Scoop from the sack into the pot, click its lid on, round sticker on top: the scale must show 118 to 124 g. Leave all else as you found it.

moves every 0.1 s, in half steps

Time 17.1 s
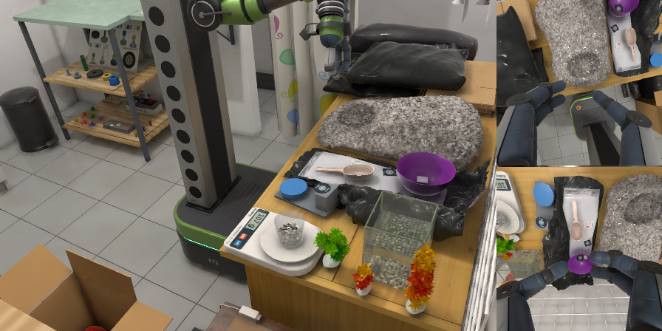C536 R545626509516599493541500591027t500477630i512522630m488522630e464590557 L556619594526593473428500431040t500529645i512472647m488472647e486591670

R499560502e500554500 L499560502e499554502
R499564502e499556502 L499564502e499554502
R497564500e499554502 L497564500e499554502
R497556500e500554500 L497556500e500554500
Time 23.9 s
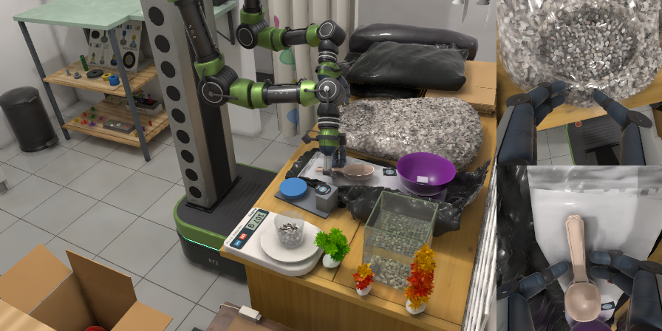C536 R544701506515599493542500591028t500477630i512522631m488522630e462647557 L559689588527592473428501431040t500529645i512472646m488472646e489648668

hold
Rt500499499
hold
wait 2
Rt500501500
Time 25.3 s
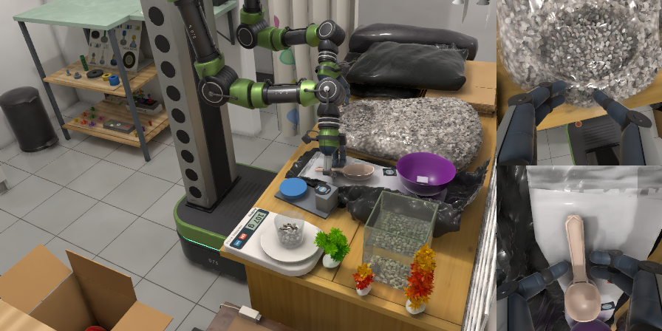C536 R544701506515599493542500591027t500477629i512522630m488522630e462647557 L559689588527592473428501431040t500529646i512472647m488472647e489648668

hold
hold
hold
hold
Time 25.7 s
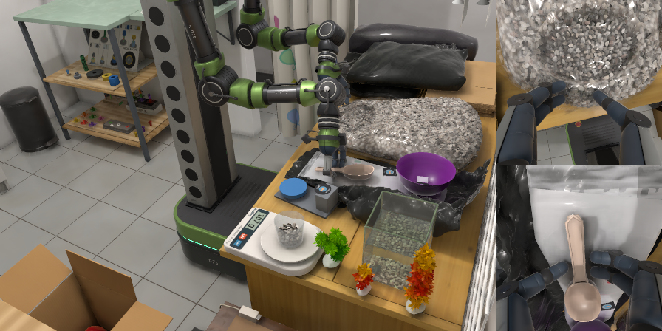C536 R544701506515599493542500591027t500477629i512522630m488522630e462647557 L558689588527592473428501431040t500529646i512472647m488472647e489648668

Ri500502502
hold
Rt500503500i500498501m500497500 Lt500496499i500501500m500503500
R500500500t500504500i500495500m500495500 L500510500t500494500m500505500
R502496501t500504500i500495500 L499508502m500505500
Rt500504500i500495500m500495500 Li500501500m500505500
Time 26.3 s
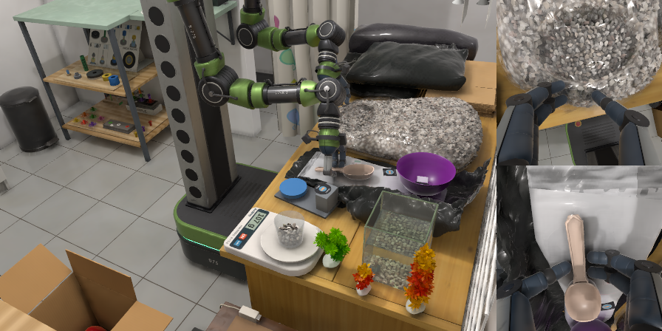C536 R544701506515599493542500591019t500481629i512518631m488517630e462647557 L558689588527592472428500431036t500527646i512471647m488476647e489648668

Rt500504500i500495500m500495500 Lt500494500i500501500m500505500
Rt500504500i500495500m500495500 Lt500494500m500505500
R500498500t500499500i500495500m500501500 Lt500493499m500505500
Rt500504497i500497498m500497498 Lt500493499i500501500m500506500
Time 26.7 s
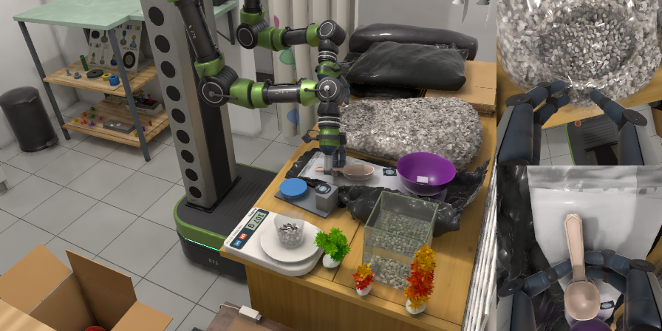C536 R544701506515599493542500591015t500482629i512514631m488515631e462647557 L558689588526592472427500431031t500524646i512471647m488480647e489648668

Rt500510494i500494496m500493496 Lt500493499m500506500
Rt500515491i500491494m500489494 Lm500506500
Rt500513493m500490495 Lt500495500m500506500
Ri500490495m500489495 Lt500495500m500506500
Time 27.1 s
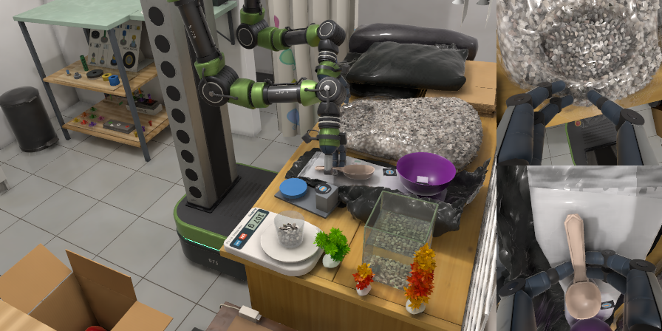C536 R544701506515599493542500591011t500486627i512514630m488514630e462647557 L558689588526593472428500431024t500520646i512472647m488485647e489648668

Lt500495500m500506499
Lt500494500i500499500m500507499
Lm500507499
Lt500494499m500507499
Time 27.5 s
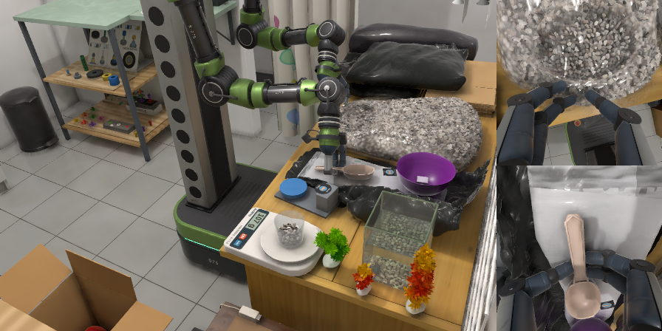C536 R544701506515599493542500591011t500486627i512514630m488514630e462647557 L558689588526592472427500431019t500518646i512473646m488489648e489648668

Lt500493499m500507499
Lm500507499
Lm500502499
Lt500494500
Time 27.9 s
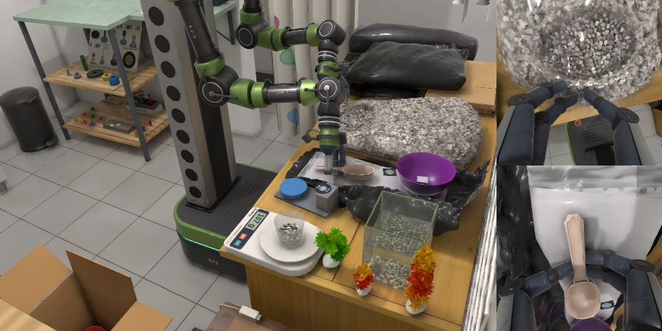C536 R544701506515599493542500591011t500486627i512514630m488514630e462647557 L558689588526593472428500431015t500515646i512474646m488490648e489648668

Lt500495498i500501500m500506497
Lt500487494i500508498m500514494
Lt500480489i500515496m500520491
Lt500479489i500514496m500520490
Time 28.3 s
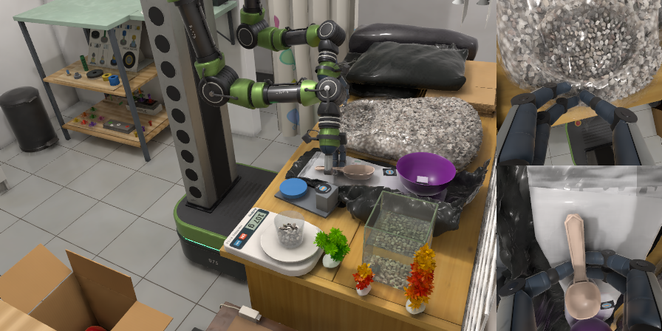C536 R544701506515599493542500591011t500486627i512514630m488514630e462647557 L558689588526593473428500431004t500509643i512481644m488495646e489648668

Lt500483491m500517492
Li500509498
R497496500 L502504501500500500500
R500486500 L506496502497502498500
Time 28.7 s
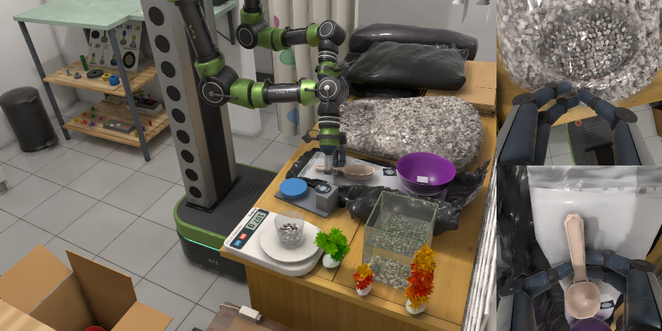C536 R544700506515599493542500591011t500486627i512514630m488514630e462647557 L558689588526593473428500431003t500509643i512481644m488495645e489648668

R500468500 L513482502494504495500
R500446500t500511495m500489494 L522462504489506492500
R498426506501502496500 L531444505485508487500i500509497
R498410516501508481500 L538432506482510484500t500484492m500517492
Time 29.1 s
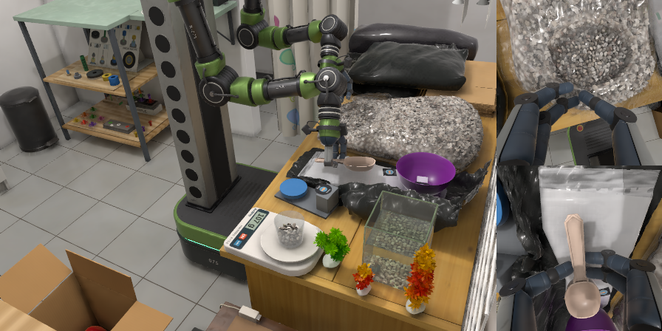C536 R544692506517598493542499591011t500485628i512514630m488514630e462647557 L562683588530589466425500434001t500508643i512484644m488495646e489648668

R499402532503514465500 L544428505482512484500
R500404547506520448500 L550430499482512484500
R502412558508526434500 L556434494483512485500t500484492m500518492
R506422564514532426500 L561440490482510487500
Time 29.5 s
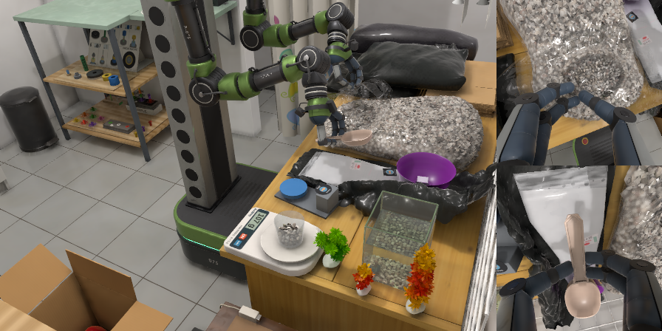C536 R545676514544589492550483585011t500485628i512514630m488514630e454648561 L571671587534582455421500439001t500508643i512485644m488495646e492648664

R510428564518534424500 L564446487484510488500t500483492i500507498
R513436564525536424500 L568452485484510488500m500519491
R515442561529536427500 L573458481485510489500
R518450560535536429500 L576466481485510489500t500483491i500507497m500521490
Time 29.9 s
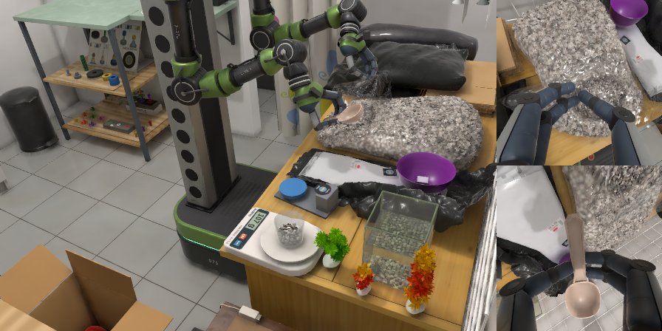C536 R548665524575565490552450569011t500485628i512514630m488514630e439649566 L582664584536576446417500444000t500507643i512486644m488494647e501649659

R519454559540538432500 L580474479485510489500
R522460555544538436500 L581484477485508489500
R524464555548538438500 L582494476487508491500t500485492m500521489
R527470554552538442500 L582502476486506492500
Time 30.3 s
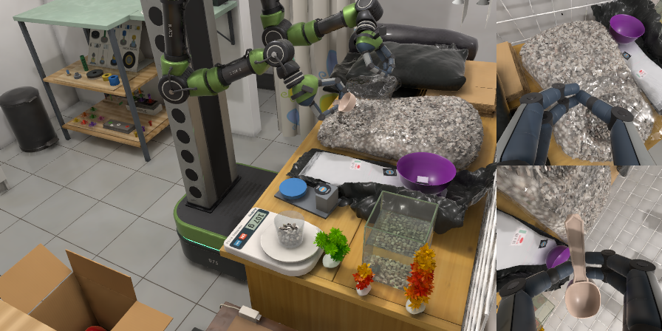C536 R553658533591537484540419542011t500485628i512514630m488514630e429647568 L596661580537569438414500449000t500503642i512492641m488495647e512648655

R528476553556538444500 L582508476488506493500t500485492
R532480551559536446500 L582508476488506493500
R533484549561536450500 L578508478489506492500
R536488549565536456500 L565506486490504493500
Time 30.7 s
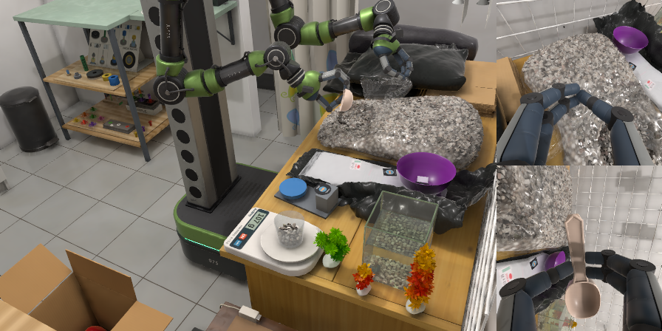C536 R558654541595516472518402505011t500485628i512514630m488514630e425646566 L608663575536564432412499453000t500505643i512492641m488496647e523645651

R538490550568534458500 L549502494492502494500t500483491i500501500m500520489
R539494548570534462500 L530500500m500520490
R540498547570532465500 Li500501500
R543502543572532469500 Li500501500
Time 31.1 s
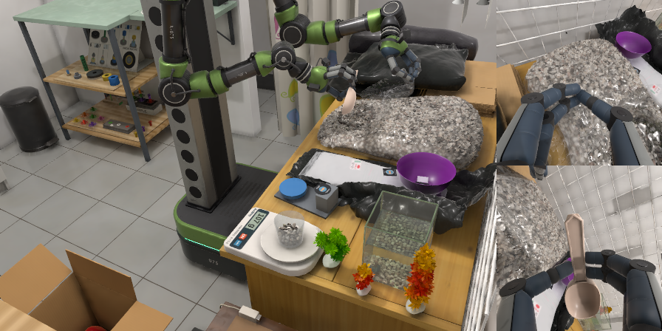C536 R565653548590509458494406465011t500485628i512514630m488514630e428647563 L613663574536561430411500454000t500504643i512493641m488497648e528644650

R544504542576530471500 Lt500483491i500502500m500521489
R545508540578528475500
R546510539578528478500 Lt500482491
R547512537580526482500
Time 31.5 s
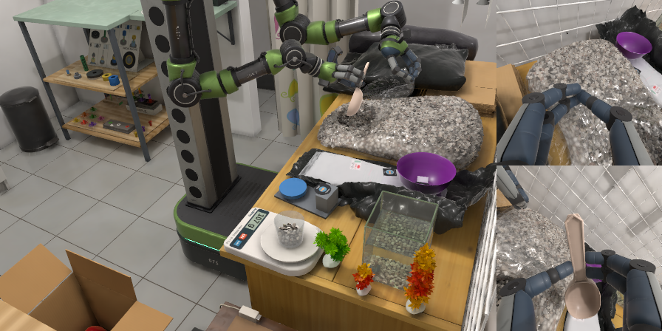C536 R573655554584517449473432432011t500485628i512514630m488514630e435648563 L613663574536561430411500454000t500504643i512494642m488496648e528644650

R550516537582524483500 Lt500482490
R552522533582522486500 Li500502499
R552526531581522487500
R549526528576520491500
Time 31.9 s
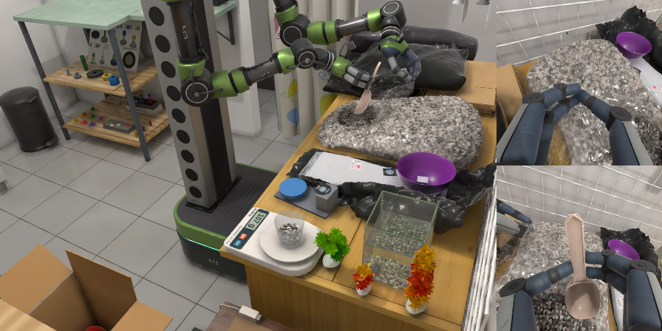C536 R581659560579535450458472414011t500485628i512514630m488514630e444649564 L613663574537561430411500454000t500503643i512494642m488496648e528644650

R542524523566516494500
R533518519552510496500
R522512511534506498500
R510506507518504499500
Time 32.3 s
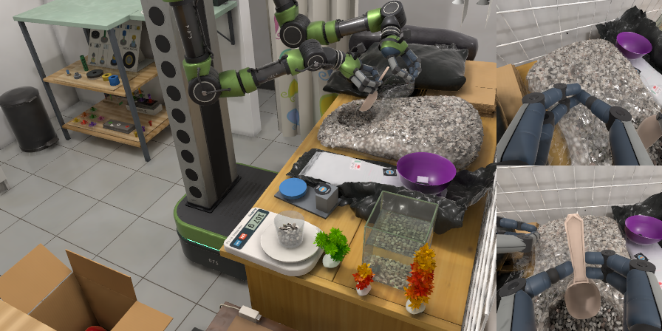C536 R587663562577547457452498412011t500485628i512514630m488514630e450649564 L613663574536561430411500454000t500503643i512494642m488496648e528644650

hold
R500500503
hold
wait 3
Rt500511494i500490494m500489493
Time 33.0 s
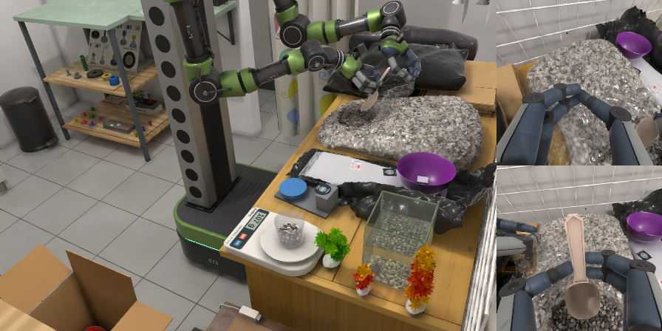C536 R587663563577547457451500413011t500485628i512514630m488514630e450649564 L613663574536561430411500454000t500503643i512494642m488496648e528644650

R496498502
hold
hold
R499498502
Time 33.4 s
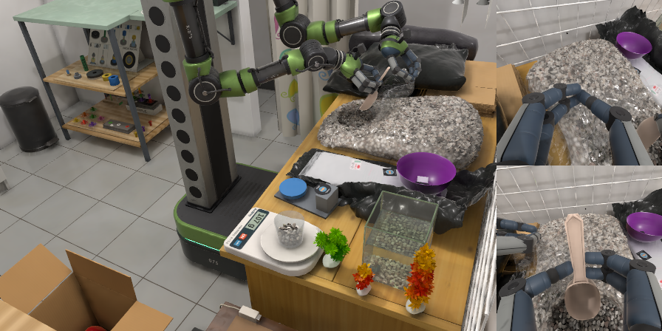C536 R587663563577547457451500413011t500485628i512513630m488513629e450649564 L613663574537561430411500454000t500503643i512494642m488496648e528644650

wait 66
Rm500490495
hold
hold
hold
hold
hold
hold
hold
hold
hold
hold
hold
hold
hold
hold
hold
hold
hold
hold
hold
hold
hold
hold
hold
hold
hold
hold
hold
hold
hold
hold
hold
R496508502498500496500
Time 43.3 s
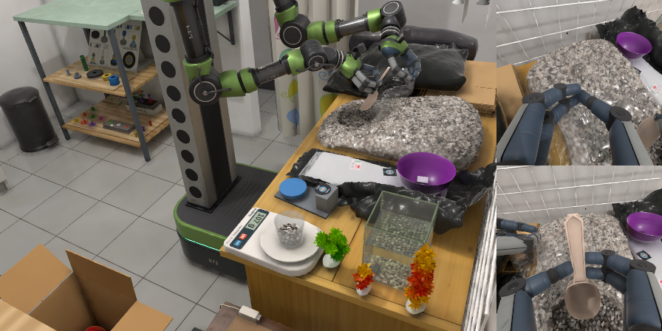C536 R587663563577547457451500413011t500485628i512513630m488513630e450649564 L613663574537561430411500454000t500503643i512494642m488496648e528644650

R492518504496500492500
R487534508494500491500
R484546508493502490500
R484546508494502491500
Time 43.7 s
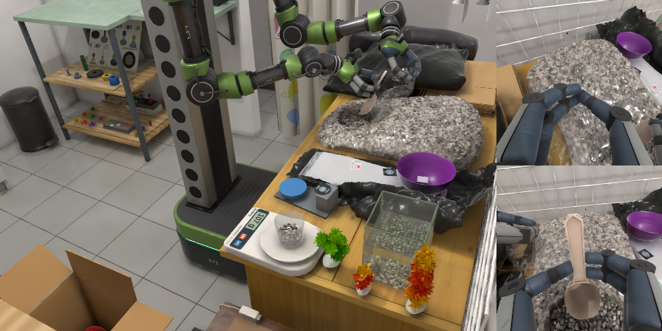C536 R586667564579543456451499413011t500485628i512513630m488513630e447649564 L613663574537561430411500454000t500503643i512494642m488496648e528644650

R487542508t500513492i500490495
R486534509
R485526511
R480522510
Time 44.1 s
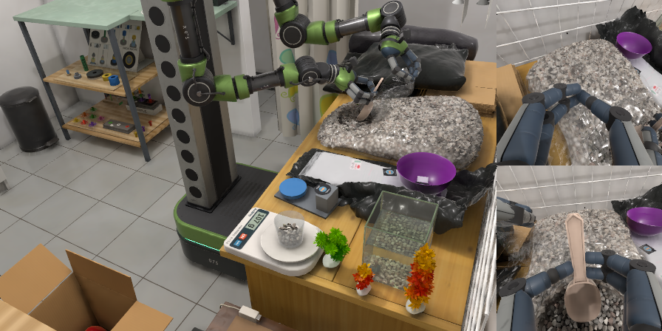C536 R584673565580540454450500413011t500486628i512514630m488514630e445649564 L613663574537561430411500454000t500503643i512494642m488496648e528644650

R480518510500500503500
R479514509502500507500
R479512512504500508500
R480510510505500511500
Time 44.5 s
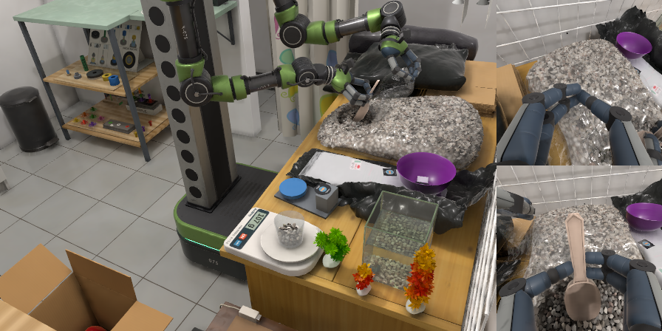C536 R581675566579542455450499413011t500486628i512514630m488514630e443649563 L613663574537561430411500454000t500503643i512494642m488496648e528644650

R483510510506500512500
R491510506508500516500
R500512500512500521500
R508514496516500529500
